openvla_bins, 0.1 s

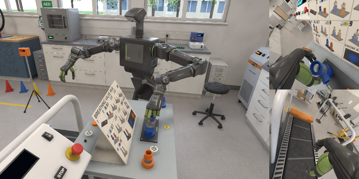R -501 -78 1333, -1 92 40, -62 31 -72, 64, tips 15 7 124, 24 86 126, 6 86 125, -10 41 66, -22 39 59. L 92 158 987, -1 90 44, 46 -38 80, 56, tips 15 -11 125, 24 -83 126, 6 -82 125, -10 -41 65, -21 -39 59. Base. Camera 692, 3 -90 -43

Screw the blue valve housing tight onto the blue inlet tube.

128 128 128 128 128 128 169 128 128 128 128 128 128 128 128 128 128 128 128 128 128 128 128 128 128 128 91 110 135 128 126 128 128 129 128 128 129 128 128 128 128 128 128 128 128 128 128
